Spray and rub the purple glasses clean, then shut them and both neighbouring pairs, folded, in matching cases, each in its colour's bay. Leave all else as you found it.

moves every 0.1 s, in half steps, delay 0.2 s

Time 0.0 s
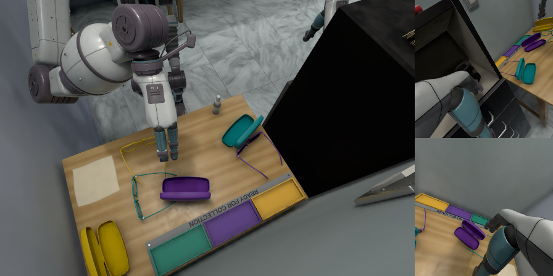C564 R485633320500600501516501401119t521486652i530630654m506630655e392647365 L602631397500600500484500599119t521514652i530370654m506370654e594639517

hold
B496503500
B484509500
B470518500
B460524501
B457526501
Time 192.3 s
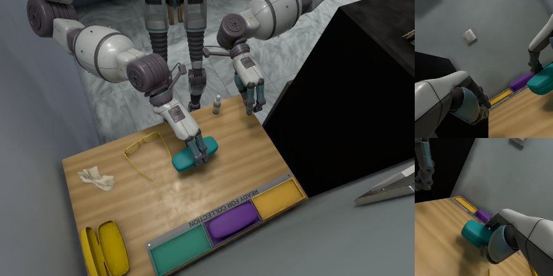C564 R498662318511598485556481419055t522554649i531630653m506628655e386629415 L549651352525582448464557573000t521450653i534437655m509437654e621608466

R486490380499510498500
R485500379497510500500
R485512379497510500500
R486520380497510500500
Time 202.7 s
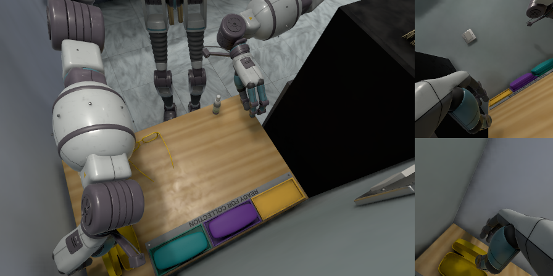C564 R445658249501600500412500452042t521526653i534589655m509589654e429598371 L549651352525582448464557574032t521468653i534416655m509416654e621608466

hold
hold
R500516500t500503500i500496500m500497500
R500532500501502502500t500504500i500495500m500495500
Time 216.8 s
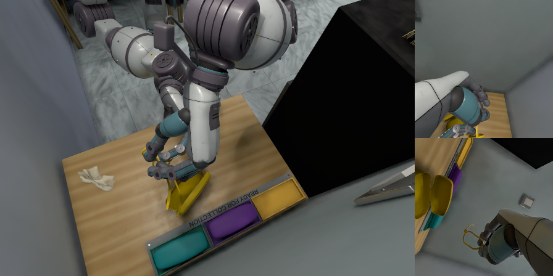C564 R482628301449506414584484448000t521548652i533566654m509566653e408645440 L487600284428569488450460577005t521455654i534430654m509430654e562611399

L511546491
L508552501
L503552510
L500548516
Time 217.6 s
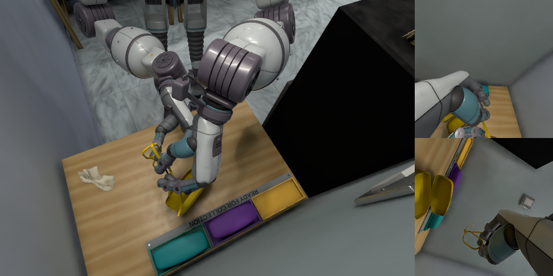C564 R482628301449506414584484448000t522548652i534566654m509566653e408645440 L488617286428568492452459578005t521455654i534430654m509430654e564617406

L560526482508508522500e531500513
L547516485505506516500
L518504493
hold
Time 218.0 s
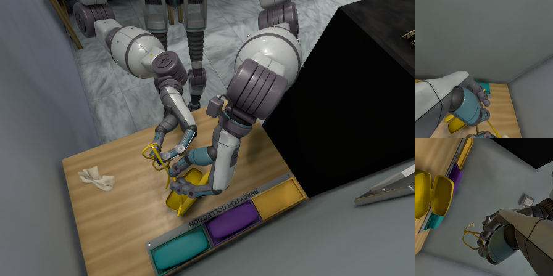C564 R482628301449506414584484449000t522548652i534566654m509566653e408645440 L498621284420559498462450578005t521455654i534430654m509430654e568617408

hold
hold
hold
L504502499
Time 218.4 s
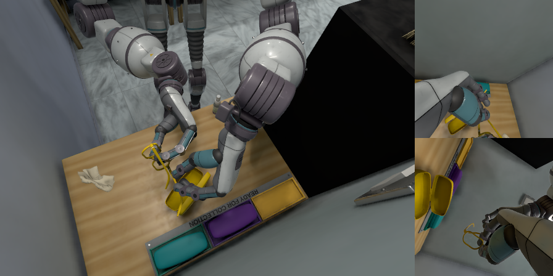C564 R481628301449506414584483448000t522548652i534566654m509566653e408645440 L497621284420560498461451578005t521455654i534430654m509430654e568617408

hold
hold
hold
Le488506502
Le467516504
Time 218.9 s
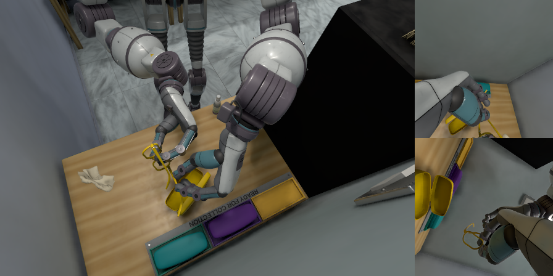C564 R482628301449506414584483448000t522548652i534566654m509566653e408645440 L498621284420560498461451578005t521455654i534430654m509430654e568617408

Le450522505
L497500500e443524505
L497498500500500500500e448518503
Le468510502
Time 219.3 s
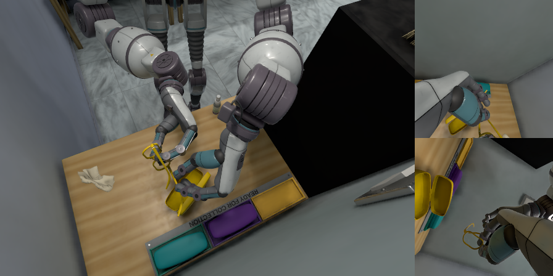C564 R482628301449506414584484448000t522548652i534566654m509566653e408645440 L498621284420559498461451578005t521455654i534430654m509430654e559621409

hold
hold
L527536496505506516500e538494505
L549572491512512531500e547494511
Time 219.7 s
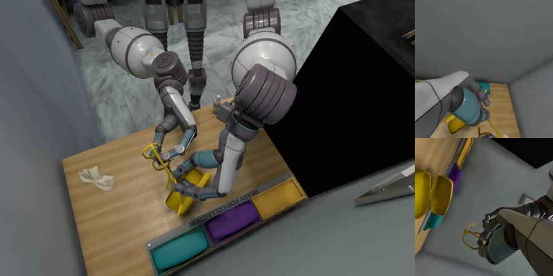C564 R482628301449506414584483448000t522548652i534566654m509566653e408645440 L498621284420559498461450578005t521455654i534430654m509430654e555623409

L555596494516514539500e543496512
L533596499515514541500e524496504
L508590501513514538500e506494495
Ri497487494m499493496 L482578499512512534500e493490482
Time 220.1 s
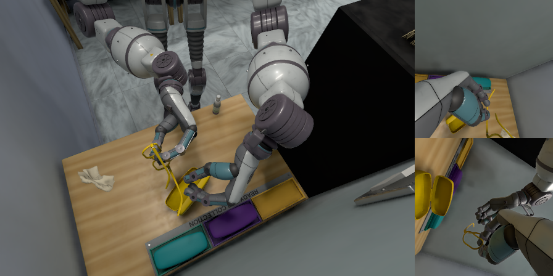C564 R482628301449506414584484449000t522548652i534566654m509566653e408645440 L505635283409541510480438576005t521455654i534430654m509430654e564621411

L457548494509508524500e480488478
L447516489506504513500
L457480485502502506500
L478464489
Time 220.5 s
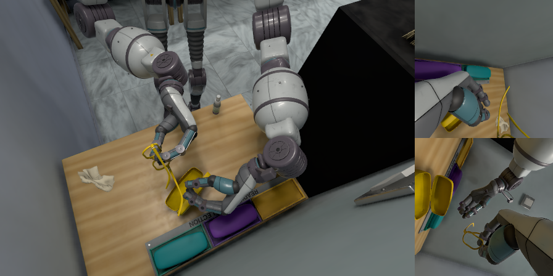C564 R482628301449506414584483448000t521548652i534565654m509566653e408645440 L498647283404517521503430571005t521455654i534430654m509430654e559619406

L491452495
L491448502
L489454509
L486460514e522500508
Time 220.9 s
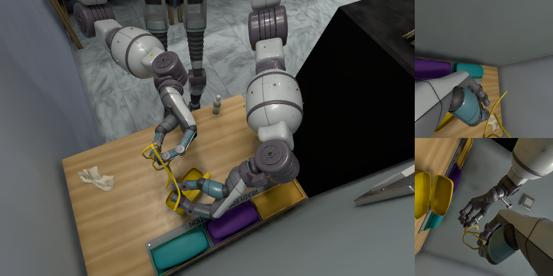C564 R482628301449506414584483448000t521548652i534565654m509566653e408645440 L494639281404517521503429571005t521455654i534430654m509430654e559618404

L485468517e528498509
Rm499494498 L488476514e525498508
L490488510e512500506
Rt503520493m500497499 L494496505t500507501
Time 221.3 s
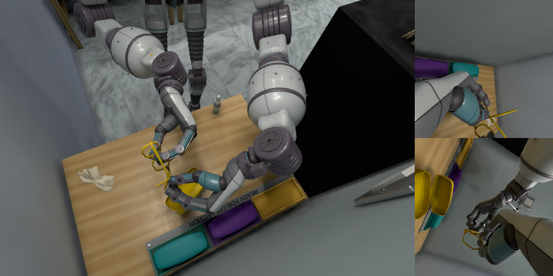C564 R481628301449506414584483448000t522547652i534565654m509564652e408645441 L492632284404517520502429571000t521450652i534430654m509430654e564617406

L505494491t500510502
L516494479t500512503
L523492471t501510503
L524496473t501507502
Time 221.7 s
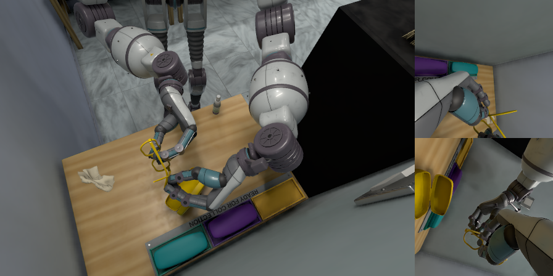C564 R481628301449506414584483448000t523547652i534566654m509564653e408645441 L493630284404517521503429571002t521452652i534430654m509430654e564616404

L515496483t501504501
L506500495t500497499
Lt500495499
hold
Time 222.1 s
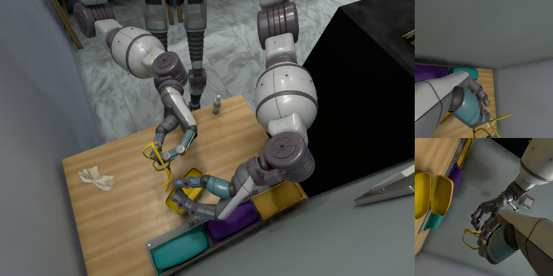C564 R482628301449506414584483448000t522548652i534565654m509566653e408645440 L497629279404517521503429571010t521460654i534430654m509430654e564613401

hold
hold
L489510499
L478518502
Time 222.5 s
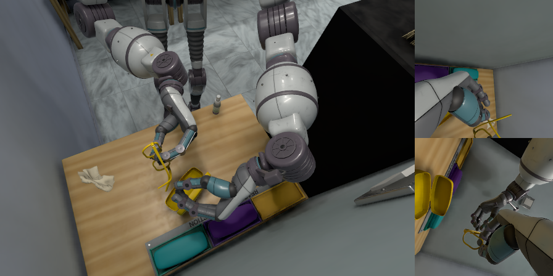C564 R482628301449506414584484448000t522548652i534565654m509566653e408645440 L497630279404517521503429571005t522455653i534430654m509430654e564613401

Rt502518493 L474516516
L481508528
L485504533
L487502531
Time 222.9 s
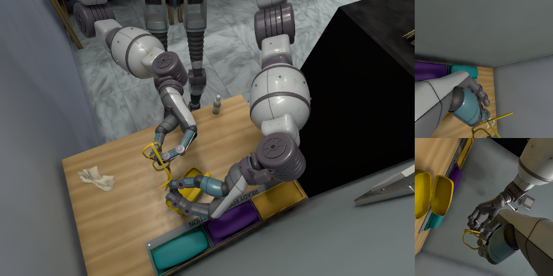C564 R481628301449506414584483448000t522548652i534565654m509566653e408645440 L492632283404517521503429571005t522455653i534430654m509430654e563616404

L491502520
L498500504
L510498487
L521496475
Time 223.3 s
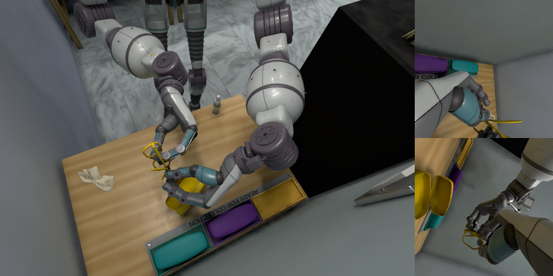C564 R482628301449506414584483448000t522548652i534565654m509566653e408645440 L491633286404517521503429571005t522455653i534430654m509430654e564619407

L529492472
L526492474
R500500500 L516498485
hold
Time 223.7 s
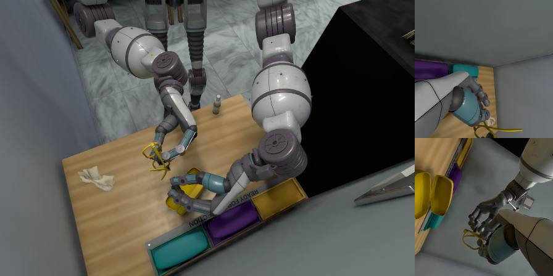C564 R482628301449506414584484448000t522548652i534565654m509566653e408645440 L496631280404517521503429571005t522455653i534430654m509430654e564615403

hold
hold
hold
R492498493504502489500 L500500500
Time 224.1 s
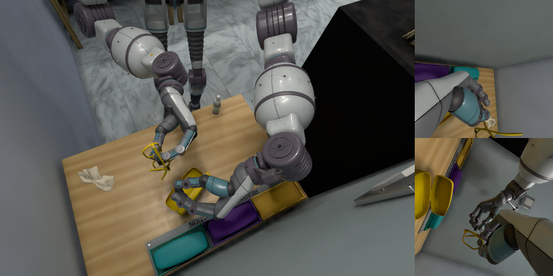C564 R482628301449506414584483448000t522548652i534565654m509566653e408645440 L496631280404517521503429571005t522455653i534430654m509430654e564614402

R482496487510504477500
R471494480515506462500e501498492
R466492476519506454500e492494481
R464490475521508450500e490492475
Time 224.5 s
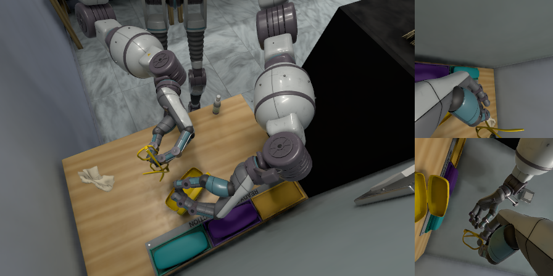C564 R478628299449520416579474445000t522548652i534565654m509566653e409645440 L496631280404517521503429571005t522455653i534430654m509430654e564614402

R470494478521510450500e505496481
R475492479520512448500e512496483
R481494482520514448500e501492473
R481494482521516450500e496488467
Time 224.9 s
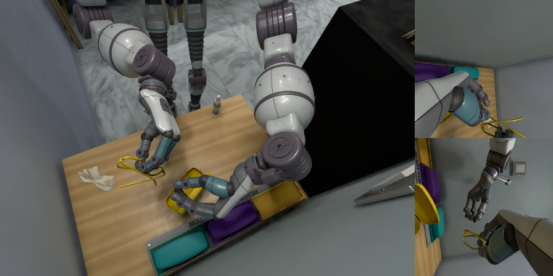C564 R472628294456550425562456435000t522548652i534565654m509566653e409644435 L496631280404517521503429571005t522455653i534430654m509430654e564614402

R481498482521516450500e494488467
R485496484519518451500e502490470
R486498486521520452500e502490470
R490498488521520452500i496486494e506490472
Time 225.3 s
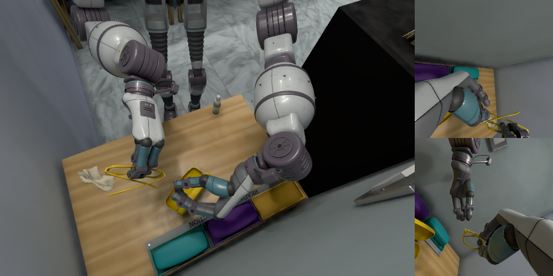C564 R468628291474576441531449420000t522548652i534565654m509566653e408641429 L496631280404517521503429571005t522455653i534430654m509430654e564614402

R490500488521522452500e503488472
R490502488521524452500e507490474
R491504489519526454500e501488473
R494504489520528455500e495486468
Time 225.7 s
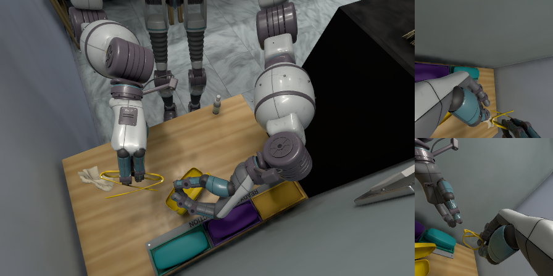C564 R467630289495590457499456410000t522548652i534565654m509566653e409639423 L496631280404517521503429571005t522455653i534430654m509430654e564614402

R495502491522528457500e506488472
R498506491522528457500e508490475
R499508493520530458500e497486474
R499508493521532460500e500488474
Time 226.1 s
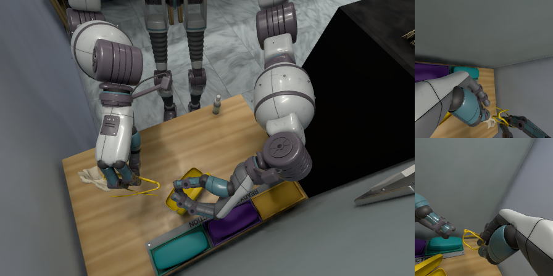C564 R468631288515594468472473408000t522548652i534565654m509566653e410637417 L496631280404517521503429571005t522455653i534430654m509430654e564614402

R499508493521534460500e510490477
R503514495522536464500e507488477
R506514498522536464500e499484473
R507512497524538466500e496482473
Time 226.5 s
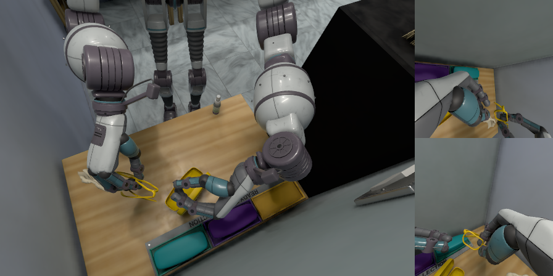C564 R469633287535590476445499416000t522548652i534565654m509566653e410634412 L496631280404517521503429571005t522455653i534430654m509430654e564614402

R507518499524538466500e511490478
R509516498523538468500e515490480
R514520502525540470500e510488477
R517518502524542473500e503484472
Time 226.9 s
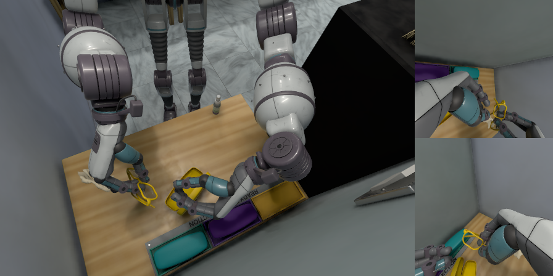C564 R471636287552583479428529437000t522548652i534565654m509566653e412632408 L496631280404517521503429571005t522455653i534430654m509430654e564614402

R518524503526542474500e504484473
R518526503527544476500e506482475
R522524505527544476500e507482474
R528530509526544479500e510484474
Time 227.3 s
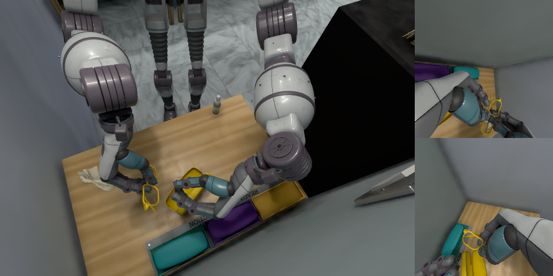C564 R476641287561575474421555474000t522548652i534565654m509566653e413628402 L496631280404517521503429571005t522455653i534430654m509430654e564614402

R532538511529544482500e514486476
R539536510527546483500e520482474
R543540512529546485500e521482475
R549554517530546486500e537490483
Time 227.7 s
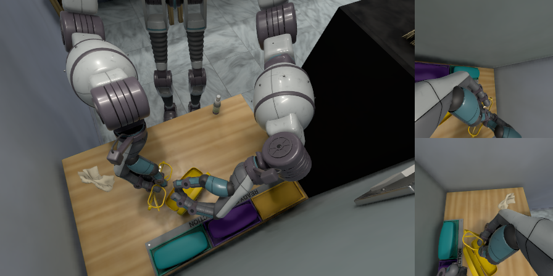C564 R483649289561572468427567512000t522548652i534565654m509566653e416625398 L496631280404517521503429571005t522455653i534430654m509430654e564614402

R553560519530544489500e562500494
R549550517525534493500e565504501
R538536513517524496500e552500501
R519522508509514498500
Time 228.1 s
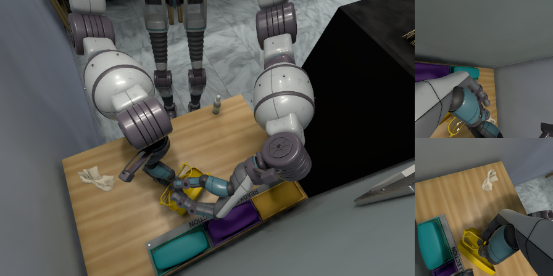C564 R494660293557575465440566545000t522548652i534565654m509566653e427625396 L496631280404517521503429571005t522455653i534430654m509430654e564614402

hold
hold
hold
hold
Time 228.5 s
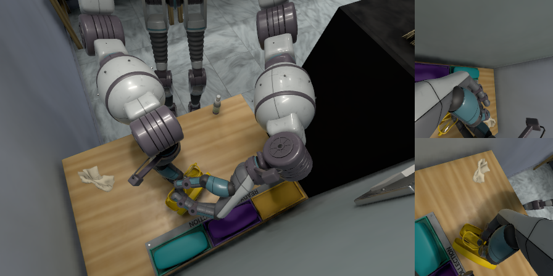C564 R495662293556575465442566549000t522548652i534565654m509566653e430625396 L496631280404517521503429571005t522455653i534430654m509430654e564614402

hold
hold
R500516500
R500532500
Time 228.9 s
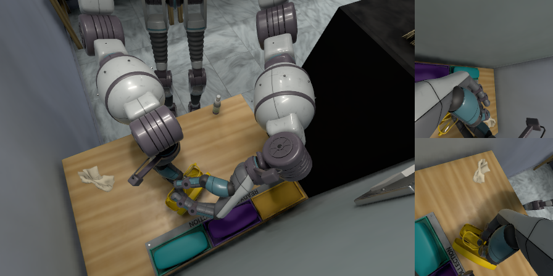C564 R495662293556575465442566548000t522548652i534565654m509566653e430625396 L496631280404517521503429571005t522455653i534430654m509430654e564614402

R501542502
R503536500500502500500
R503532500
R502524499
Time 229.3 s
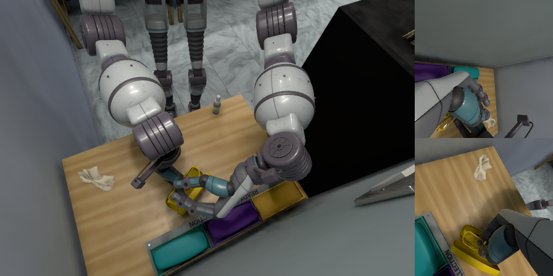C564 R495670293556575465443566549000t522548652i534565654m509566653e431626398 L496631280404517521503429571005t522455653i534430654m509430654e564614402

R500514500
R500504500
hold
hold
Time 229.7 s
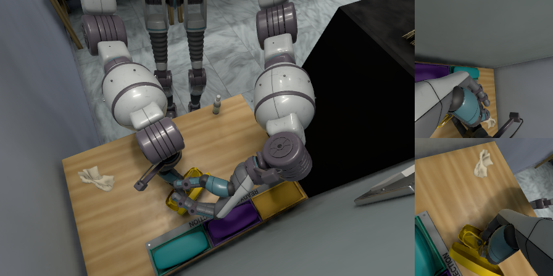C564 R495673293556575464443566549000t522548652i534565654m509566653e431626398 L496631280404517521503429571005t522455653i534430654m509430654e564614402

R502496499t501509497i498493497m500498499
R503492497t500499500i500499500m500499500
Ri500501500m500501500
R500498500
R494500505t500500499i500501500m500501500
R491498508m500501500
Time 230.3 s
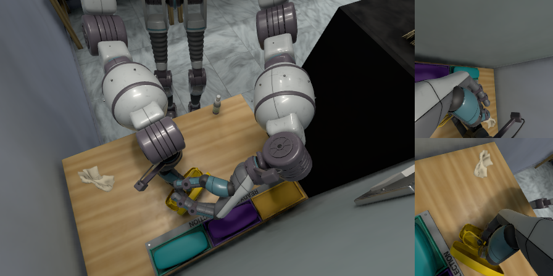C564 R496672293556575464443566549001t522546653i534567654m509567654e432626398 L496631280404517521503429571005t522455653i534430654m509430654e564614402

R489498509t500495500i500505500m500506500
R488498507t500493501i500509500m500509500
R485498510
R483498511t500498501i500504500m500503501e478506508
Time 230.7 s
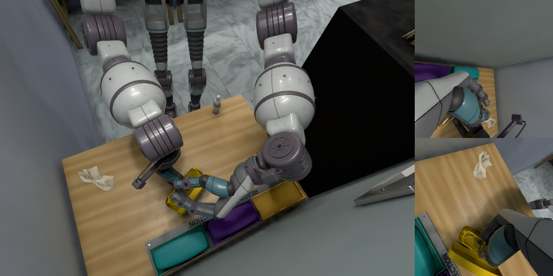C564 R494671294555575464443566549007t522543652i534570654m509571654e430627400 L496631280404517521503429571005t522455653i534430654m509430654e564614402

R480498514t500501500
R479496515t500501500i500499500
R486494511
R492492506
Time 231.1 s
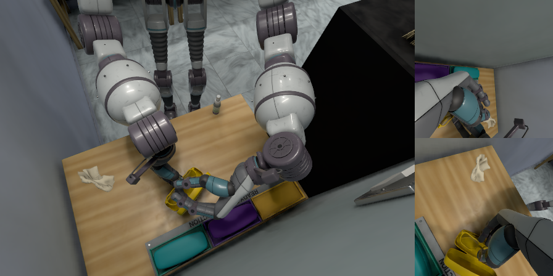C564 R490671297555575464443566549016t522540653i534576654m509576655e425629402 L496631280404517521503429571005t522455653i534430654m509430654e564614402

R497496503
hold
hold
hold
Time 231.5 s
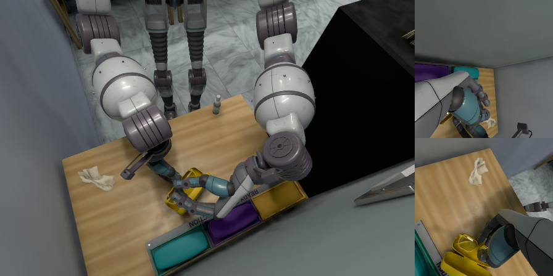C564 R489670298555575464443566549015t522540653i534575654m509576655e425629402 L496631280404517521503429571005t522455653i534430654m509430654e564614402

R503512495t500501500m500499500
R508524491t500503499i499499500m500498499
R510524490t500501500i499500500m500499500
R512514490
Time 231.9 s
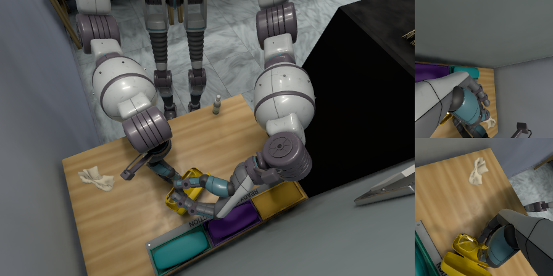C564 R489671298556575464443566549014t522540653i534575654m509576655e426629402 L496631280404517521503429571005t522455653i534430654m509430654e564614402

R511506491
R511500494i501500500
hold
hold
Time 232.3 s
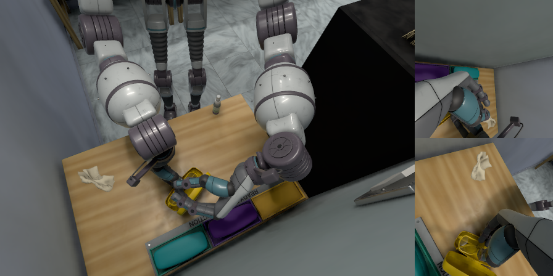C564 R492674296556575464443566549013t522541653i533575654m509575655e428628401 L496631280404517521503429571005t522455653i534430654m509430654e564614402

R497502503
R495500504
R491498505
R491494505
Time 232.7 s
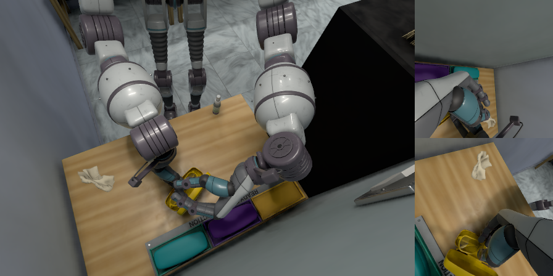C564 R492674296555575464443566549013t522541653i534575654m509575655e428628401 L496631280404517521503429571005t522455653i534430654m509430654e564614402

R492494506
R494492505
hold
hold
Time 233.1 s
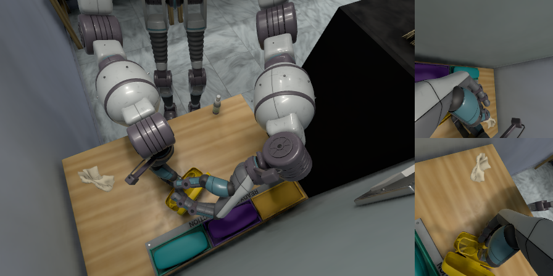C564 R490673297555575464443566549013t522541653i534575654m509575655e426629402 L496631280404517521503429571005t522455653i534430654m509430654e564614402

R500500500
hold
hold
hold
hold
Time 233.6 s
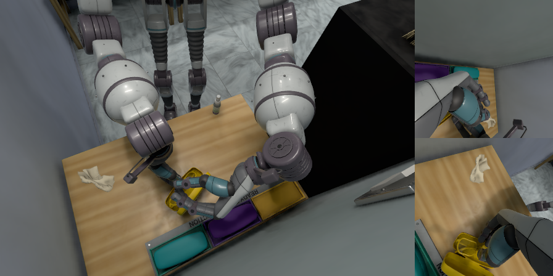C564 R489672297556575464443566549013t522541653i534575654m509575655e426629402 L496631280404517521503429571005t522455653i534430654m509430654e564614402

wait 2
R501488494498500501500t500498500i500502500m500502500
R500476490495500504500t500495500i500505500m500505500
R500468484495500504500t500491500i500508500m500508500
R500470484495500504500t500490500i500510500m500510500
R502474480495500504500t500489500i500511500m500511500
R504480479495500504500t500489500i500511500m500511500e499486480
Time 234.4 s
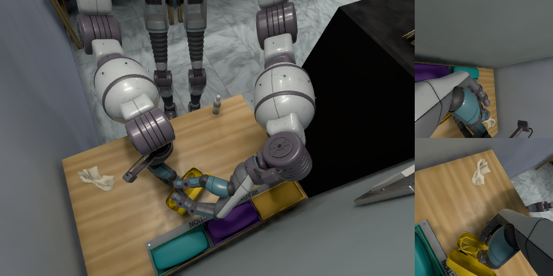C564 R489667295554575462441566547027t521534653i534582654m509582655e426627400 L496631280404517521503429571005t522455653i534430654m509430654e564614402

R504486473t500489500i500511500m500511500
R503490472497500503500t500491500i500508500m500509500
R505494471497500503500m500505500
R506496472495500504500
